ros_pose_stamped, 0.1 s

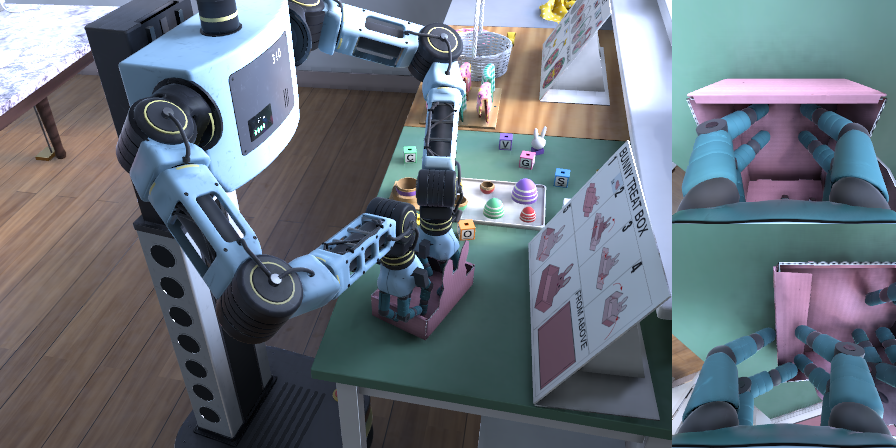R 376 -47 784, 11 7 -99, 24 97 10, 19, tips 17 -16 130, 19 19 132, -19 19 131, -19 6 116. L 389 83 756, 1 0 -100, 97 -25 1, 32, tips 19 24 131, 19 -24 131, -19 -24 131, -19 25 131. Base. Camera 647 -873 1648, -35 72 -60, 92 39 -7
right_pose: {position: {x: 0.3762, y: -0.0467, z: 0.7843}, orientation: {x: 0.123, y: 0.990, z: 0.044, w: 0.049}}
right_gripper: {position: 0.0189}
right_thumb: {thumb_x: 0.0167, thumb_y: -0.0159, thumb_z: 0.1302}
right_index: {index_x: 0.0186, index_y: 0.0192, index_z: 0.1316}
right_middle: {middle_x: -0.0186, middle_y: 0.0193, middle_z: 0.1314}
right_ring: {ring_x: -0.0186, ring_y: 0.0064, ring_z: 0.1160}
left_pose: {position: {x: 0.3894, y: 0.0831, z: 0.7564}, orientation: {x: 0.792, y: 0.611, z: 0.001, w: 0.003}}
left_gripper: {position: 0.0316}
left_thumb: {thumb_x: 0.0189, thumb_y: 0.0242, thumb_z: 0.1310}
left_index: {index_x: 0.0186, index_y: -0.0236, index_z: 0.1306}
left_middle: {middle_x: -0.0186, middle_y: -0.0238, middle_z: 0.1308}
left_ring: {ring_x: -0.0186, ring_y: 0.0249, ring_z: 0.1311}
base: {forward: 0.0000, left: 0.0000, turn_left: 0.000}

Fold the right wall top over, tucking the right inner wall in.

right_pose: {position: {x: 0.3765, y: -0.0509, z: 0.7704}, orientation: {x: 0.126, y: 0.990, z: 0.039, w: 0.040}}
right_gripper: {position: 0.0124}
right_thumb: {thumb_x: 0.0187, thumb_y: -0.0129, thumb_z: 0.1312}
right_index: {index_x: 0.0186, index_y: 0.0172, index_z: 0.1316}
right_middle: {middle_x: -0.0186, middle_y: 0.0133, middle_z: 0.1314}
right_ring: {ring_x: -0.0186, ring_y: -0.0126, ring_z: 0.1320}
left_pose: {position: {x: 0.3890, y: 0.0849, z: 0.7466}, orientation: {x: 0.791, y: 0.612, z: 0.001, w: 0.000}}
left_gripper: {position: 0.0339}
left_thumb: {thumb_x: 0.0192, thumb_y: 0.0238, thumb_z: 0.1311}
left_index: {index_x: 0.0186, index_y: -0.0264, index_z: 0.1311}
left_middle: {middle_x: -0.0186, middle_y: -0.0302, middle_z: 0.1326}
left_ring: {ring_x: -0.0186, ring_y: 0.0257, ring_z: 0.1314}
base: {forward: 0.0000, left: -0.0001, turn_left: 0.000}
